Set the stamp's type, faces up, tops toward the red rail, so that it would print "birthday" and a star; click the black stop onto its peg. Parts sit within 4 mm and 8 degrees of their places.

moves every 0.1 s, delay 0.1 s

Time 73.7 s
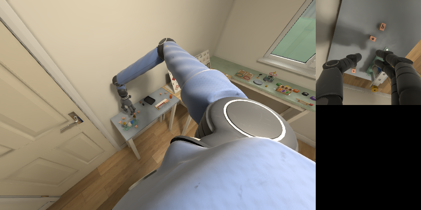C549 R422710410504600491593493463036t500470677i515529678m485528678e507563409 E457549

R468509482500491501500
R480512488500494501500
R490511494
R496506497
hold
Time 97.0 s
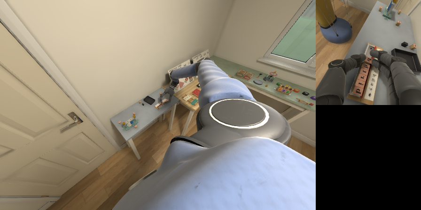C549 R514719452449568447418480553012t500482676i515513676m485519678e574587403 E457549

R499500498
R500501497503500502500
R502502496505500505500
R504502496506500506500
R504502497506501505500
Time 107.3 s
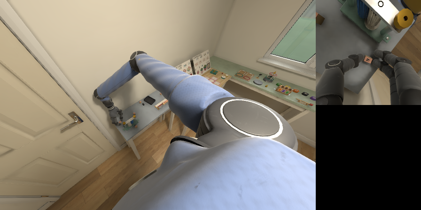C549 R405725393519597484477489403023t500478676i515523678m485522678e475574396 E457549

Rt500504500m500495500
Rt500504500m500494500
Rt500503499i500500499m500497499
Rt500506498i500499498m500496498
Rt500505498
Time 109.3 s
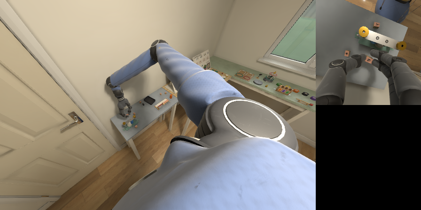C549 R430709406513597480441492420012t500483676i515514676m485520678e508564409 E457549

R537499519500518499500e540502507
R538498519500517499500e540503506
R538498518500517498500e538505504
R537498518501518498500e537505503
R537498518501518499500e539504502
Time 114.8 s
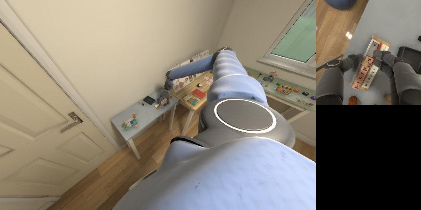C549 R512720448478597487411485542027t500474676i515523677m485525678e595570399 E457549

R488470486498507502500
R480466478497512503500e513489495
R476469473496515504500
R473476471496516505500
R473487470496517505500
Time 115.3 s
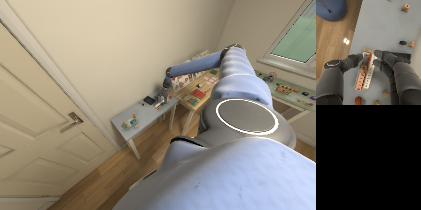C549 R502707439470595488422483560027t500474676i515523678m485524678e603566396 E457549

R473493470496517506500
R473497470497517506500
R473499469498517506500
R473499469498517507500e505503497
R474499469498517507500
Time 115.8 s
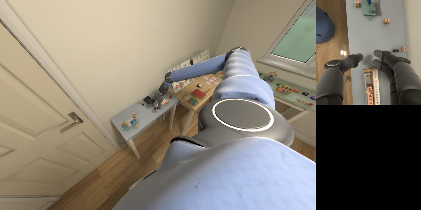C549 R485704422457590496450480584027t500474676i515523678m485524678e609567393 E457549

R473499469498517507500
R473500469499517507500
R473499469500517507500
R473499469500517507500
R473500468500517507500
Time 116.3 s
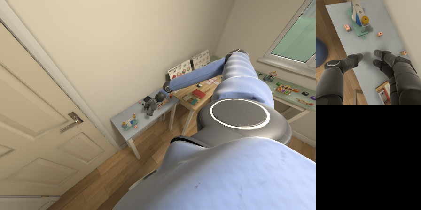C549 R471704408448585508479478595027t500474676i515523678m485524678e609571392 E457549

R473500468501517506500e487514505
R472500469502517506500e482516507
R471501469502517507500
R472505468502517507500
R473510469503516506500
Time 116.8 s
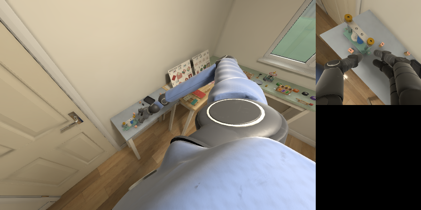C549 R454705390444577529517476596027t500474676i515523678m485524678e597584396 E457549

R476518473503515505500e468539503
R481523477503512504500e469539500
R487521484503508503500e477531498
R493516490502505502500
R497508494
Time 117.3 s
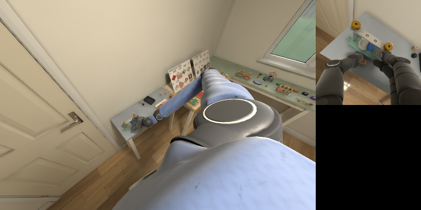C549 R445715381446573543537475589027t500474676i515523678m485524678e583601396 E457549

hold
hold
R500506499500501500500
R499513499
R499514499501501500500
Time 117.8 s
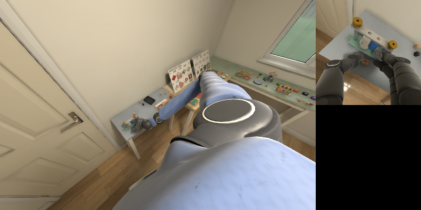C549 R445718380447573543538475589027t500474676i515523678m485524678e582603396 E457549

R500512499
R501511499
R500508499m500499500e497502500
R500504498t500501500m500499500
R500501499m500500499
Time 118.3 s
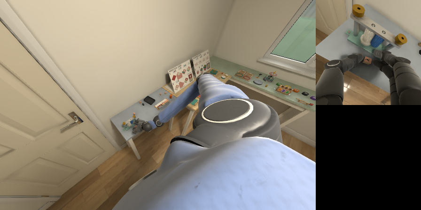C549 R445725381447572544539474588027t500474676i515523678m485523678e579608395 E457549

Rm500501500
Rm500501500
Rt500503500i500496500m500496500
Rt500509500i500495500
Rt500504500m500495500
Rt500504500i500495500m500496500
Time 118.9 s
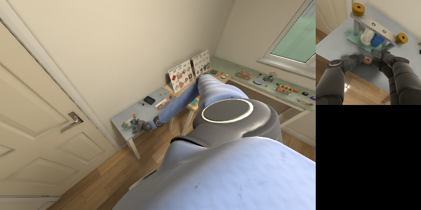C549 R445725381447572544539474588017t500480676i515519678m485520678e579608395 E457549

Rt500499500i500495500m500501500
Rt500502499i500499499m500499499
Rt500505498i500499499m500497499
hold
Rt500504499
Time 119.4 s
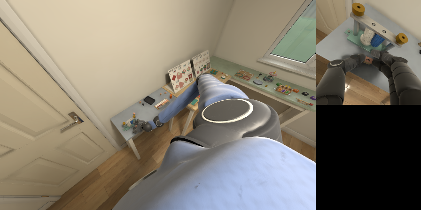C549 R445725381447572544539474588014t500481676i515516677m485520678e579608395 E457549

Rm500496499
Ri500499500
Rm500495499
hold
R500497499
R502489500
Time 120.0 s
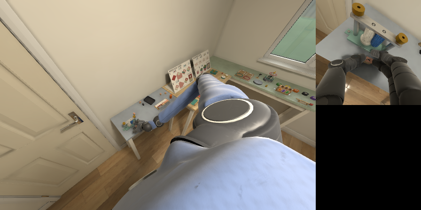C549 R445725381447572544539474588013t500482676i515515677m485520678e579608395 E457549

R505479503500498501500
R513471512499492501500e530466503
R521468521499487500500e540453502
R526473527499483500500
R529482530499481501500
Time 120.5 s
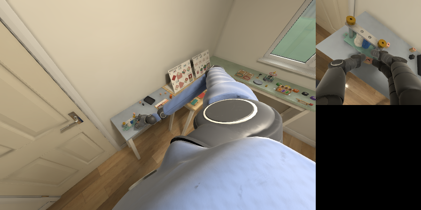C549 R452713387441572537527475593013t500482676i515515677m485520678e590595396 E457549

R530490531498481501500
R530495531498481500500
R530498532498481500500e524475492
R530499532498481500500e517480494
R529498533499481500500e512484496
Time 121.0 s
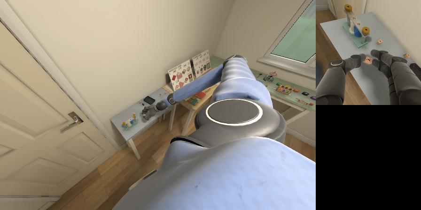C549 R469709406432572510489477597013t500482676i515515677m485520678e611575390 E457549

R529498532499481500500e507488498
R530498532498481500500m500495498
R529498531498481500500
R528498531499481499500
R528499531499481499500
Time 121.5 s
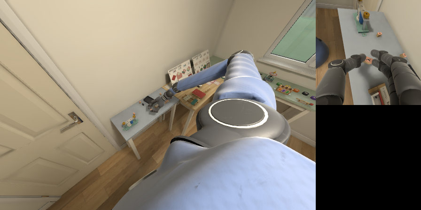C549 R484709421432572486459479589013t500482676i515515677m485520678e613571389 E457549

R527499532499481499500e476500514
R528499531499481499500e469499518
R527498531499481499500
R527500530499482498500
R524502528499483498500
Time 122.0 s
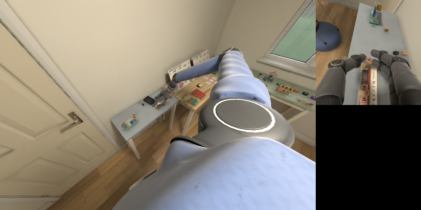C549 R500710438442572462431480569013t500482676i515515677m485520678e602570396 E457549

R520505524499485498500
R513509516499490499500
R507510508500494499500
R503507501
R500501499
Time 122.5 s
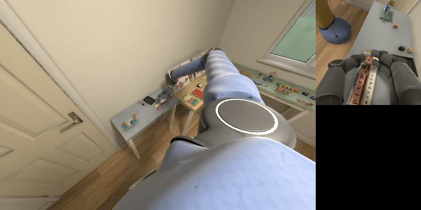C550 R509714447451572451419482555013t500482676i515515677m485520678e583573403 E457549

hold
hold
R500504498501498500500
R501510498501497500500
R500510498
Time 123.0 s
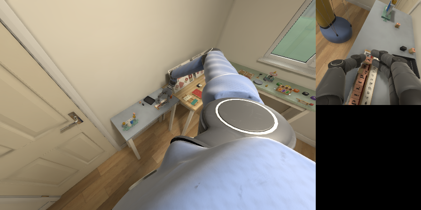C549 R509717447452572450417482553013t500482676i515515677m485520678e580574404 E457549

R500507498
R501504498
R500502499
hold
R499499499
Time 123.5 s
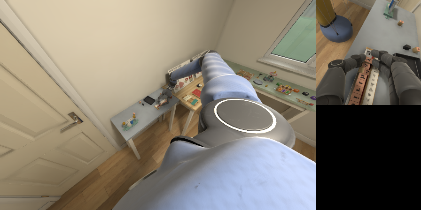C549 R509720447452572450417482553013t500482676i515515677m485520678e578577404 E457549

R500501498503500503500
R501502497505500505500
R504502497506500505500
R503501497506500505500
R504500498504500504500
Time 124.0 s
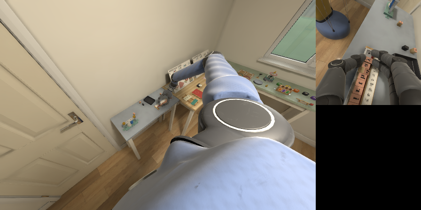C549 R509722447448573455418472550013t500482676i515515677m485520678e585577402 E457549

R503499499502501502500
R501499499501501501500
hold
hold
hold
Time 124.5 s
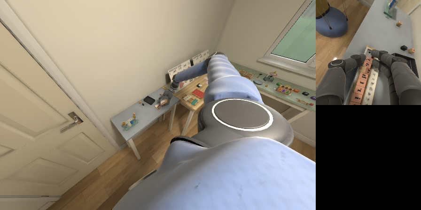C549 R510722447446572457419469550013t500482676i515515677m485520678e588578401 E457549

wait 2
Rt500501500m500497499
Rt500499500m500499500
Rt500498500i500502500m500502500
Rt500497500i500503500m500503500
Rt500496500i500505500m500504500
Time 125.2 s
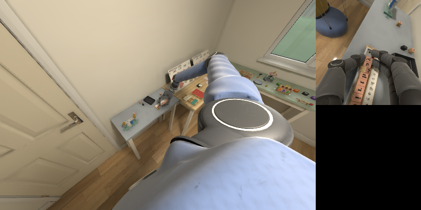C549 R510722447446572457419469550016t500480676i515516677m485521678e588578401 E457549

Rm500504500
Rt500497500i500505501m500502500
Rt500498500i500504501
R500496499
R500493499t500498500i500502500
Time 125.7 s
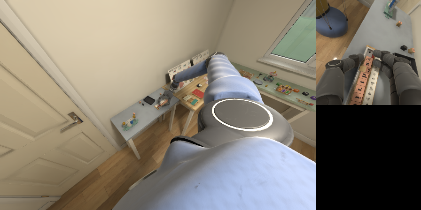C549 R510722447446572457419469550025t500476676i515522678m485525678e588577401 E457549

R500490499499500499500t500497500i500504500m500502500
R500486500498500498500
R501486503494499495500t500497500i500504500m500503500
R503487507490499490500
R501489509489499489500e444500516
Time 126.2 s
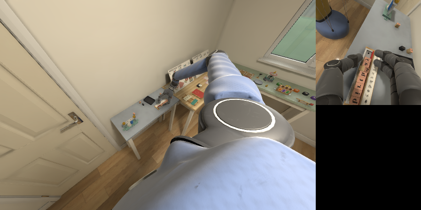C549 R510717448448572454418474551031t500473676i515526678m485526678e585575402 E457549

R501493508490499491500t500499500
R502496506492499492500
R503497505493499492500
R503498505492499492500
R502500505491499492500
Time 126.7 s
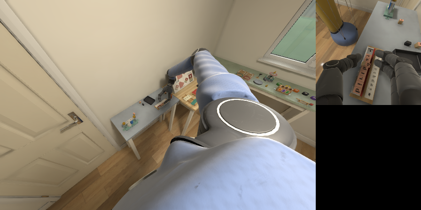C549 R513715452460571441416497554034t500471676i515527678m485528678e563575408 E457549

R500500504493499494500
R498499501497500497500
hold
R502498497
hold
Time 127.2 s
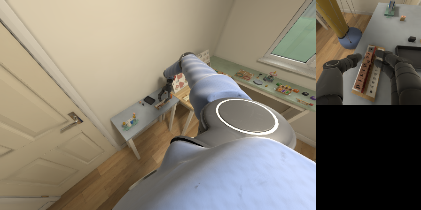C550 R514715454466568434416509553034t500471676i515527678m485528678e548581409 E457549

R500501497t500501500i500499500m500498499
R500506497500499499500t500504499i500497499m500496499
R500509497t500501500i500499500m500499500
R500508496t500503499i500498499m500497499
R501507496t500499500i500501500m500501500
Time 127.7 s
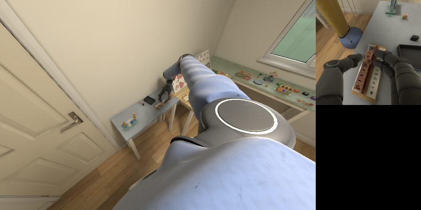C549 R514719454467568434415510552030t500473676i515526677m485525678e545585408 E457549

R500504497t500503500i500498500m500498500
R500501498t500503500i500498500m500498500
R500499498
Rt500499500i500501500m500500501
Rt500502500i500498500m500498500
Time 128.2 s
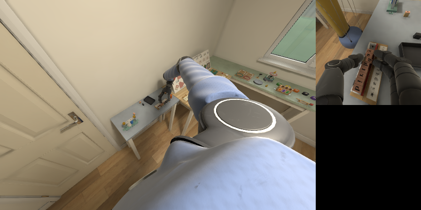C549 R514721454467568434415510552025t500476676i515524677m485523677e544587408 E457549

Rt500499500i500501500m500501500
R500499498t500503500i500498500m500498499
Rt500503501i500495501m500496500
Rt500503501i500491501
Rt500503501i500496501
Rt500505500i500495500m500501500
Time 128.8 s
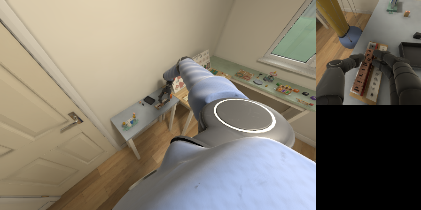C549 R514721454467568434415510552018t500479677i515519678m485520678e544587408 E457549

Rt500501500i500499500m500499500
Rt500503499i500497499m500497499
Rt500501499m500495499
Rt500503499i500497499m500495499
hold
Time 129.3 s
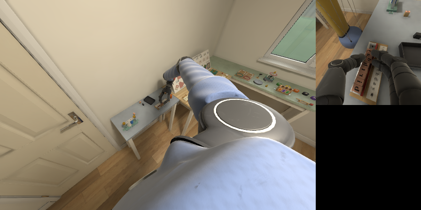C549 R514721454467568434415510552015t500481677i515515678m485520678e544587408 E457549

Rt500503499
hold
hold
hold
R501497497502500502500
R501496497504500503500
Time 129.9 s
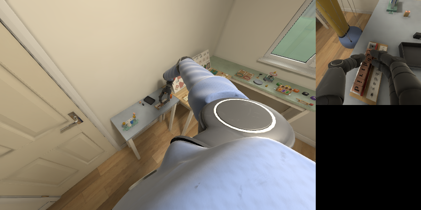C549 R514721454467568434415510552014t500481677i515514677m485520678e544587408 E457549

R503495496507500506500t500503499i500499500m500495499
R503495496510500510500t500502499m500496499
R504495496512500512500
R503496495512500512500t500503499
R503496496513501512500m500495499
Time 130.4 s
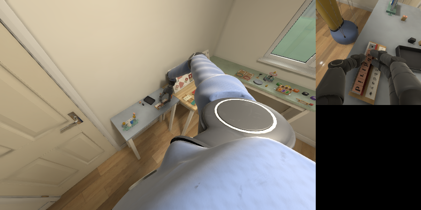C549 R515720453458571444415491552013t500481676i515513677m485520678e565580407 E457549

R502496496512501512500t500504499
R503497496511500511500i500499499m500494498
R502498497509500509500t500505499
R501498498505501505500
R500498498502501502500t500504499
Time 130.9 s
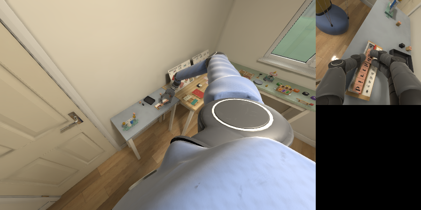C549 R515720452444572458419464547012t500481676i515512677m485519678e589578401 E457549

Rt500503499i500501501
Rt500502499m500495499
hold
R500498499501500501500
R500497500502500502500
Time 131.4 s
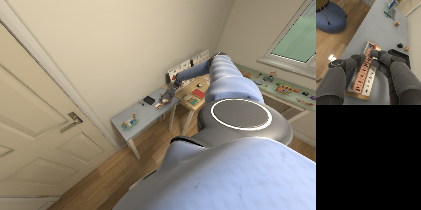C549 R515720452443572460420462547013t500481677i515513677m485519679e591578399 E457549

R500498500502500502500
R500499499503500503500
R500501498504500504500
R502501497506501505500
R502501496506501506500
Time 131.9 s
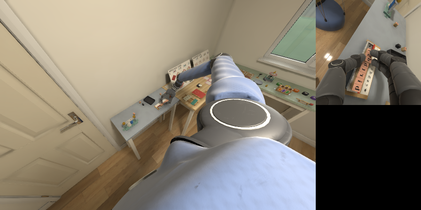C549 R515720452439570463422456544013t500481677i515513677m485519679e594578398 E457549

R502500497505500505500
R501499497504500503500
hold
hold
R500499499
